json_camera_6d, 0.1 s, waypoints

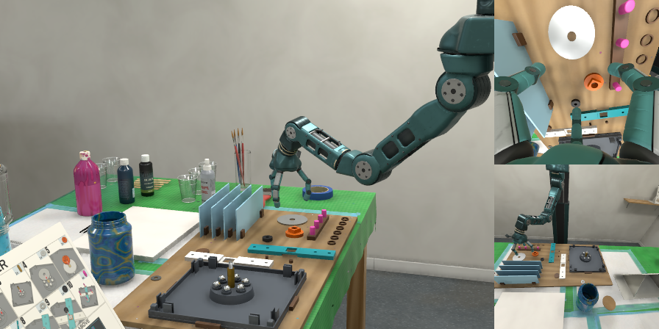R 123 104 2103, 3 97 25, 53 20 -82, 109, tips 0 -63 153, 54 31 152, -54 31 152. Base. Camera 753, -3 -97 -25
{"arm": {"position": [0.123, 0.104, 2.103], "rotation": [0.846, -0.157, 0.509, 0.532, 0.196, -0.824], "gripper": 0.109, "thumb": [0.000, -0.063, 0.153], "index": [0.054, 0.031, 0.152], "middle": [-0.054, 0.031, 0.152]}, "base": [0.000, 0.000, 0.000]}

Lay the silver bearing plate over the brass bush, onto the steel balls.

{"arm": {"position": [0.145, 0.116, 2.173], "rotation": [0.893, -0.135, 0.430, 0.450, 0.218, -0.866], "gripper": 0.109, "thumb": [0.000, -0.063, 0.152], "index": [0.055, 0.031, 0.152], "middle": [-0.055, 0.031, 0.152]}, "base": [0.000, 0.000, 0.000]}
